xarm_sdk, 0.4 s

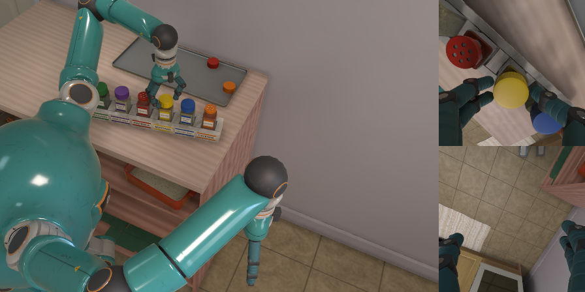R 510 -252 1150, 0 0 -100, 0 100 0, 126, tips 0 -75 146, 12 74 147, -12 74 147. L 332 341 997, 0 0 -100, 91 42 0, 48, tips 0 33 145, 12 -32 147, -12 -32 146. Base. Camera 361 -663 1947, 10 64 -76, 99 -6 8
right.set_servo_cartesian([509.7, -251.9, 1150.4, 180.0, 0.0, 180.0])
right.set_gripper_position(850)
right.move_thumb(0.0, -74.9, 145.6)
right.move_index(11.5, 73.6, 146.7)
right.move_middle(-11.5, 73.6, 146.7)
left.set_servo_cartesian([331.6, 340.6, 996.7, 180.0, 0.2, 114.7])
left.set_gripper_position(322)
left.move_thumb(0.0, 33.1, 145.1)
left.move_index(11.5, -31.7, 146.5)
left.move_middle(-11.5, -31.9, 146.4)
base.move(0.0, 0.0, 0.0)

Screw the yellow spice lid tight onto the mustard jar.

right.set_servo_cartesian([509.5, -252.0, 1150.1, 180.0, 0.0, 180.0])
left.set_servo_cartesian([331.6, 340.7, 996.6, 180.0, 0.2, 111.5])
left.set_gripper_position(251)
left.move_thumb(0.0, 27.5, 145.1)
left.move_index(11.5, -25.2, 146.5)
left.move_middle(-11.5, -25.6, 146.4)
base.move(-0.1, 0.1, 0.0)
